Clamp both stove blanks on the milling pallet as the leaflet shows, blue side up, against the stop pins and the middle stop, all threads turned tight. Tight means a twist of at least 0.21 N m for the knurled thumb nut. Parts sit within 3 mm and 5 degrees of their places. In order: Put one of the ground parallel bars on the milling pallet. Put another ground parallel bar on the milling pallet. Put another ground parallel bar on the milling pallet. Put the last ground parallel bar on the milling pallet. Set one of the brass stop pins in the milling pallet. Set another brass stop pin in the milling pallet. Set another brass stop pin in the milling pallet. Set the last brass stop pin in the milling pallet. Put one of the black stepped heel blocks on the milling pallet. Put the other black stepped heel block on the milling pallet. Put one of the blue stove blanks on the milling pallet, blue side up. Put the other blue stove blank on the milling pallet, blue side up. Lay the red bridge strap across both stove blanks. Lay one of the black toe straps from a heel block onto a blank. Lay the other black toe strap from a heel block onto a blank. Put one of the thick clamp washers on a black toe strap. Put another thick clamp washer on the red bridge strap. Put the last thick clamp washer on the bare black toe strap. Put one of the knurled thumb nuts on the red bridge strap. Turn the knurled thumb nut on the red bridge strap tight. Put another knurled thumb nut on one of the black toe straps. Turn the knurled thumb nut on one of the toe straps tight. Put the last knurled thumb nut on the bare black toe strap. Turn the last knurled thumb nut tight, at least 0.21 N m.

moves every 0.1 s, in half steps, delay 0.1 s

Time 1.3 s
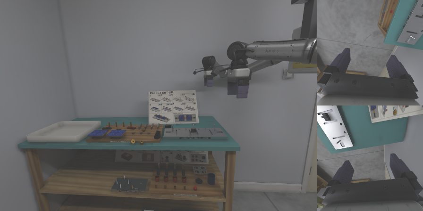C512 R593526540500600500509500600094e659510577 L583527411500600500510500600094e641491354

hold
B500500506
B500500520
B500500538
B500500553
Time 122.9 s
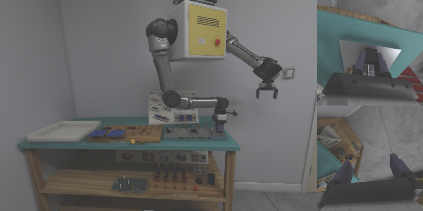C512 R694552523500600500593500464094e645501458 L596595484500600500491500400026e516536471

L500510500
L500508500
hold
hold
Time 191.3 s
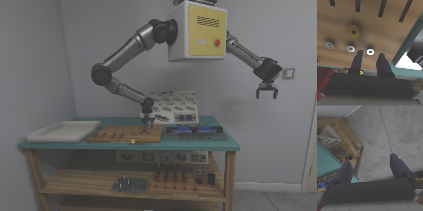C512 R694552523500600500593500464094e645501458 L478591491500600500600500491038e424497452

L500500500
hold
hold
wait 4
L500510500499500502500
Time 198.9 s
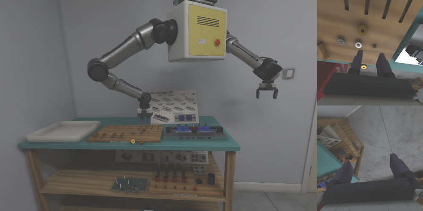C512 R694552523500600500593500464094e645501458 L471583492500600500600500491038e420490450

L477544499
L496532499
L502516501
hold
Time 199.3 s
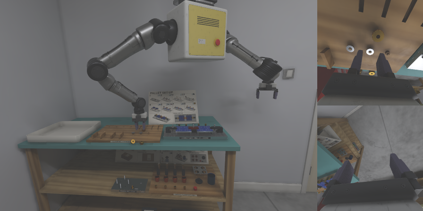C512 R694552523500600500593500464094e645501458 L465591492501600499600499491038e420491450

hold
hold
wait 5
L499512497
L499522497502500501500
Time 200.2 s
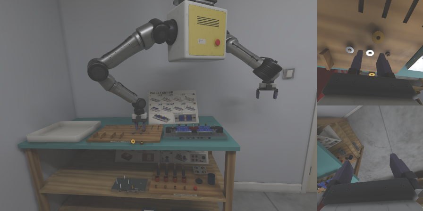C512 R694552523500600500593500464094e645501458 L465592493500600500600500491038e420491451

L501526498
L501522498500500500462
L499516497
L498510499
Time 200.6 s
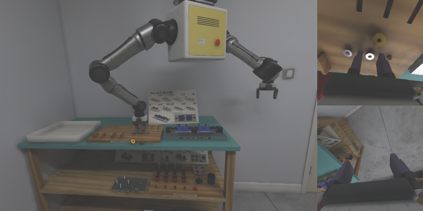C512 R694552523500600500593500464094e645501458 L465596492500600500600500491038e422493451

hold
hold
hold
hold
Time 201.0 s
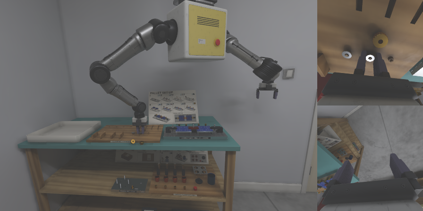C512 R694552523500600500593500464094e645501458 L464597492500600500600500491021e422494452

hold
hold
L500482500
L503460499
L506432499
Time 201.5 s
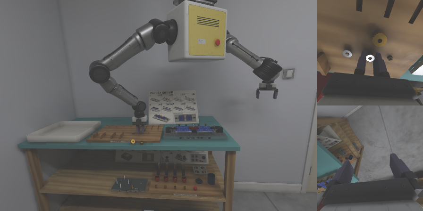C512 R695552523500600500593500464094e645501458 L465595492500600500600500491021e422494451

L520418499
L555428496e494488498
L593450498
L618478497
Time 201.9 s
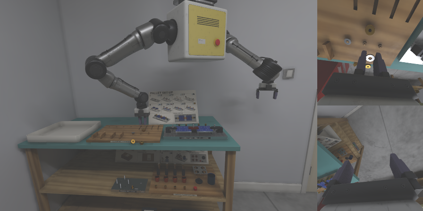C512 R694552523500600500593500464094e645501458 L472581492500600500600500491021e419488448

L626494495
L627502494
L627502494e565586539
L626502495e574584540
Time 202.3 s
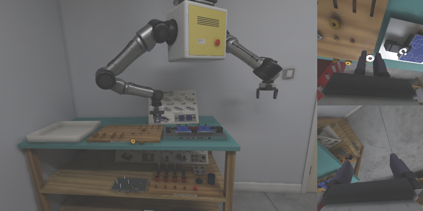C512 R694552523500600500593500464094e645501458 L497579490500600500600500491021e428502454

L628502497e585584538
L626502495e593580534
L624502494e600574531
L624502494e606566528
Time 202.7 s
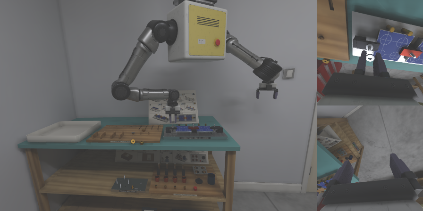C512 R694552523500600500593500464094e645501458 L523579490500600500600500491021e444519462

L624502494e610556523
L614502495e605546520
L596504497e591534515
L562514498
